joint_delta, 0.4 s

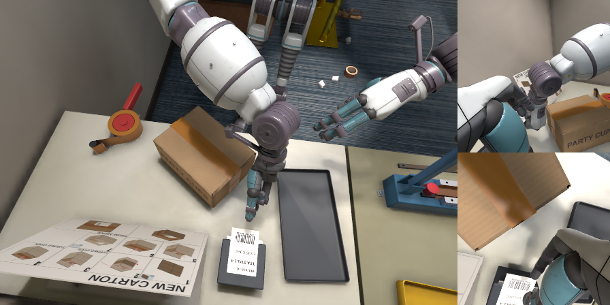R joints 99 8 -108 72 -111 53 80, 859 130 138, 88 5 -48, -48 19 -86, 13, tips 21 35 153, 23 81 155, 9 54 93. L joints 102 77 -97 117 101 -27 12, 625 243 311, 1 -49 -87, -89 40 -24, 97, tips 21 1 153, 29 -117 155, 6 -116 155. Torso joints 534. Base. Camera 1032 104 784, -44 -12 -89, -33 95 3

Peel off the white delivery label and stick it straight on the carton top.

R468434440431413530530501t500500500i500500500m500500500 L499500500500500501500499i500500500 B500500500
